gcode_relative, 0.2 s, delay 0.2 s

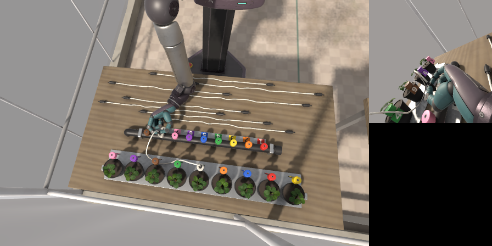R 666 -180 80, 97 14 -20, 15 -99 5, 0, tips 20 37 105, 19 58 107, 7 45 63, -10 43 56, -22 42 51. Base. Camera 867 10 909, -30 -11 -95, -14 99 -7

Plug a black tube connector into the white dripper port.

G91 G1 X0.5 Y0.4 Z-4.9 A-1.4 B0.0 C-7.2 S0.0
M100 (thumb) 0.1 0.9 -3.3
M100 (index) -0.3 0.2 2.0
